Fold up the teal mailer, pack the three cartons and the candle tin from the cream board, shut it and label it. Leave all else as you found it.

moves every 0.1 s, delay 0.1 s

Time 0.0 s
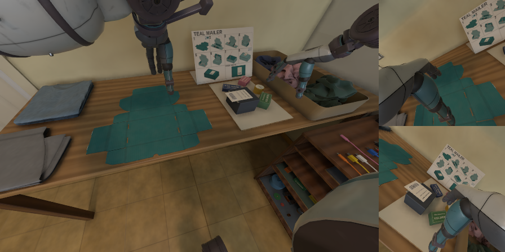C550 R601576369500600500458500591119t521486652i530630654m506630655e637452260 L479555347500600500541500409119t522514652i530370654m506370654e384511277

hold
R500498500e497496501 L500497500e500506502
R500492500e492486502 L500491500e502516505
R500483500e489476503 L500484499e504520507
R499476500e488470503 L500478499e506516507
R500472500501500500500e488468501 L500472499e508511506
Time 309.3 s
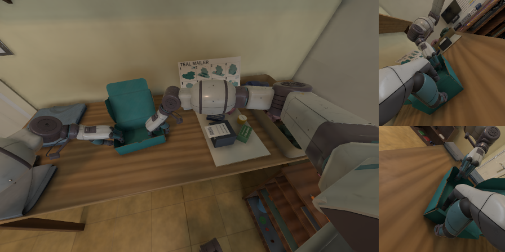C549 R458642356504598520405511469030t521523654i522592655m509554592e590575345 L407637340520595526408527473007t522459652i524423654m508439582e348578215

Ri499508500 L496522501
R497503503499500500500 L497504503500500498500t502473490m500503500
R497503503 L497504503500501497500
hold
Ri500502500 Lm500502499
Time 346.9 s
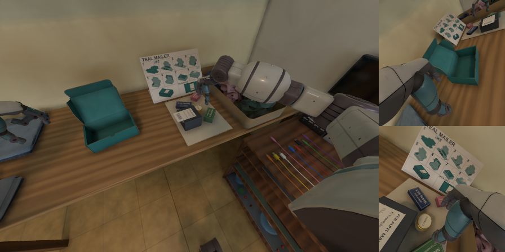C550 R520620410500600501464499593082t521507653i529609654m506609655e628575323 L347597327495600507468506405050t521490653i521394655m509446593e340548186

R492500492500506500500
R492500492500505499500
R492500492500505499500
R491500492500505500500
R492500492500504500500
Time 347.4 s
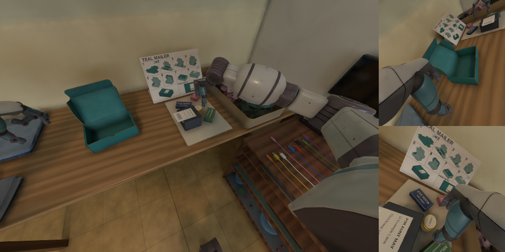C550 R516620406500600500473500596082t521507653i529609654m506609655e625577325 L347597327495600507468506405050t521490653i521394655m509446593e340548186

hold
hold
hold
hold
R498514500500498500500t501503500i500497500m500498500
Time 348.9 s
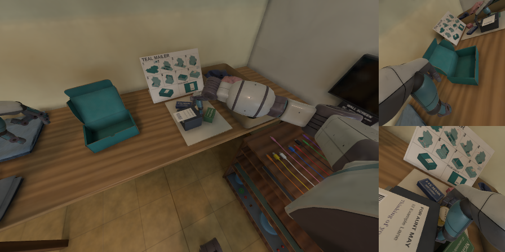C550 R514640404500600500474500596075t522510653i529606654m506606655e623585323 L347597327495600507468506405050t521490653i521394655m509446593e340548186

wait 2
Rt500504500i500496500m500496500
Rt500505500i500494500m500495500
Rt500505500m500495500
Rt500505500i501495500m500495500
Rt500504500i501495500m500495500
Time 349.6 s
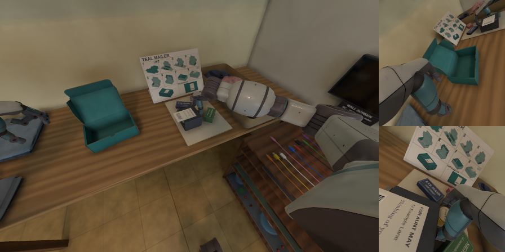C550 R514640404500600500474500596064t522515653i530600654m506601655e623585323 L347597327495600507468506405050t521490653i521394655m509446593e340548186

Rt500504500i500495500m500495500
Rt500504500i500495500m500495500
Rt500504500i500495500m500495500
Rt500504500i500495500m500495500
Rt500504500i500495500m500495500
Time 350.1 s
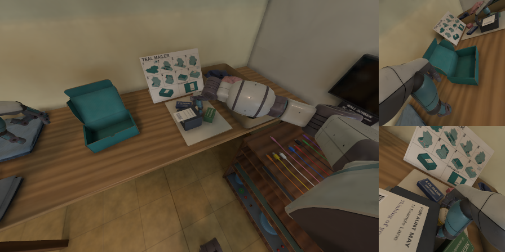C550 R514640404500600500474500596052t522521653i530593654m506594655e623585323 L347597327495600507468506405050t521490653i521394655m509446593e340548186

Rt499499500i500501500m500495500
Rt500503500i500499500m500499500
Rt500509499i500496499m500498499
Rt501515498i500491499m500497499
hold
Rt501515498i499490499m500494499
Rm500493498
hold
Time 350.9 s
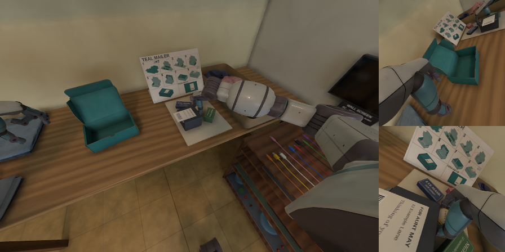C550 R514640404500600500474500596047t522523653i530590655m506591655e623585323 L347597327495600507468506405050t521490653i521394655m509446593e340548186

hold
R497477499
R494453497
R490438496
R486444493e492484513
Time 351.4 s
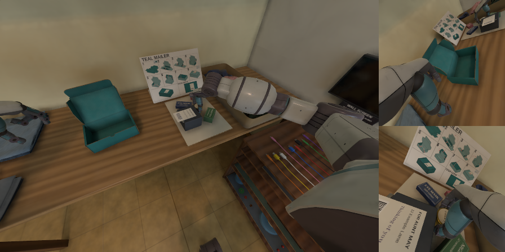C550 R512631403500600500474499596047t522523653i529590655m505591655e623582324 L347597327495600507468505405050t521490653i521394655m509446593e340548186

R475459489499498500500
R463475483499497500500
R452491478499496499500
R446495476500495499500e461512518
R443499475500495500500e459512517
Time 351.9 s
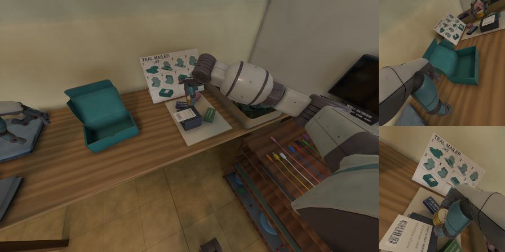C550 R496614395500600500470500595047t522523653i529590655m505591655e609582333 L347597327495600507468505405050t521490653i521394655m509446593e340548186

R444499474500495500500e457512516
R445500474500495500500e455513514
R444499474500495500500e454511513
R444499475500496500500e452510511
R444500474500496500500e451509510
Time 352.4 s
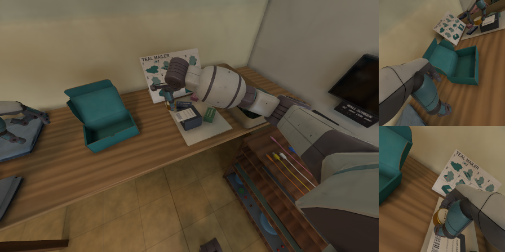C550 R471613384500600500462500593047t522523653i529590655m505591655e592587339 L347597327495600507468505405050t521490653i521394655m509446593e340548186

R444500474500495500500e451508508
R445500474500495500500e451506506
R445499475500495501500e450505504
R445499475501495501500t500515498i500491498m501495499e449504503
R444501476500496500500e448503501
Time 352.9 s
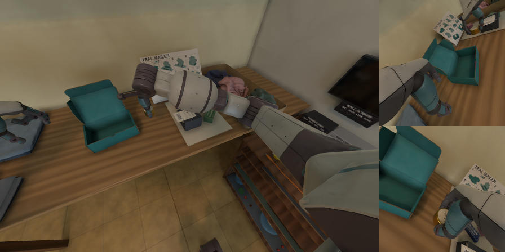C550 R443613371500600500455500589047t522523653i529590655m505591655e566591343 L347597327495600507468505405050t521490653i521394655m509446593e340548186

R443501477500496500500e447501499
R442502479500496501500e447500497
R443503481501496501500e448500495
R442504484e447498492
R441504486501498500500e446496490
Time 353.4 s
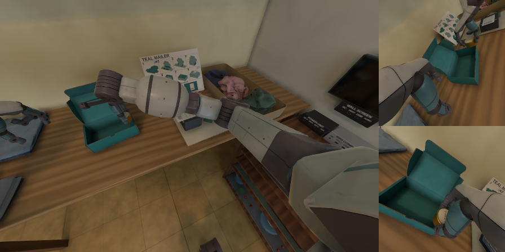C550 R412614359500600500449500586047t521523653i530590655m506591655e534590341 L347597327495600507468505405050t521490653i521394655m509446593e340548186

R441505487500497500500e446495488
R443507486500497501500e449496486
R450509489e457497486
R461516491501499501500e467500486
R478526496501499501500
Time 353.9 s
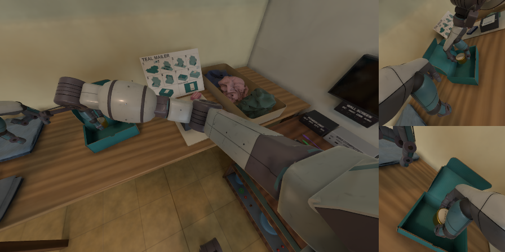C550 R384618352501600499446501584047t521523653i530590655m506591655e510588334 L347597327495600507468505405050t521490653i521394655m509446593e340548186

R492532499
R501538501
R502537501
R501532500e505513495
R500524500e503508497
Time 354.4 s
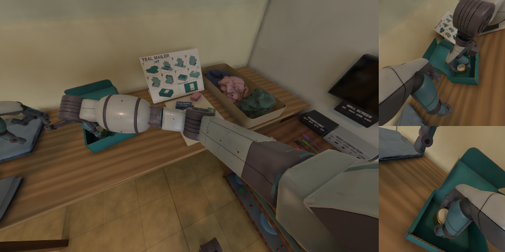C550 R380633352500600500445500584047t521523653i530590655m506591655e510595330 L347597327495600507468505405050t521490653i521394655m509446593e340548186

R500518500
R501514500
R501507500
hold
R500503500
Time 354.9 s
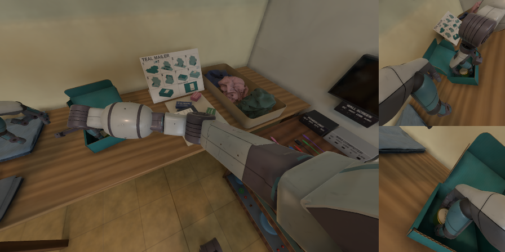C550 R380641352500600500445500584047t521523653i530590655m506591655e511598329 L347597327495600507468506405050t521490653i521394655m509446593e340548186

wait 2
Rt501508499i500496499m500497499
Rt501500500i500500501m500499500
Rt500499500i500501500m500501500
hold
Rt500499500i500501499m500501500
Ri500501500m500502500
